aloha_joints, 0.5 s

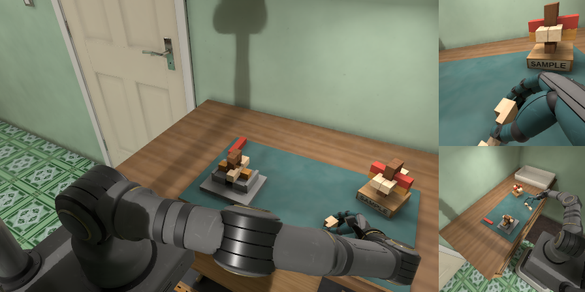R joints 84 82 43 55 14 64 -42, 429 -337 852, 16 79 -59, 96 -26 -9, 44, tips 13 11 105, 18 67 105, 4 67 105. Torso joints 573. Base. Camera -135 -377 1462, 68 44 -58, 52 -85 -4
[1.464, 1.439, 0.756, 0.961, 0.253, 1.120, -0.726, 0.54, 0.013, 0.011, 0.105, 0.018, 0.067, 0.105, 0.004, 0.067, 0.105, 0.573, 0.000, 0.000, 0.000]

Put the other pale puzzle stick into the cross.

[1.463, 1.439, 0.756, 0.961, 0.253, 1.121, -0.726, 0.27, 0.013, 0.018, 0.104, 0.018, 0.062, 0.105, 0.004, 0.060, 0.105, 0.573, 0.000, 0.000, 0.000]
